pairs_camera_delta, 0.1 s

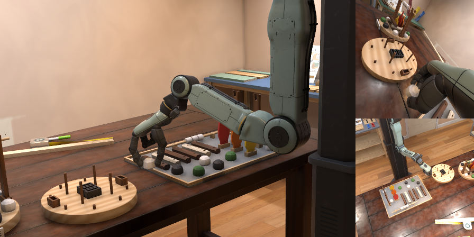R -88 132 1535, 5 97 26, -97 -1 25, 33, tips 20 31 148, 31 84 149, 8 82 149, -13 52 68. Base. Camera 1504, -5 -97 -25

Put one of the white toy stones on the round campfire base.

position x=-34 y=+12 z=-36 rotation rx=-0.8 ry=-6.1 rz=-1.3 grip=-15 thumb thumb_x=+1 thumb_y=+15 thumb_z=-4 index index_x=-1 index_y=-8 index_z=-2 middle middle_x=+0 middle_y=-7 middle_z=-2 ring ring_x=+0 ring_y=+0 ring_z=+0 | base forward=+0 left=+0 turn_left=+0.0
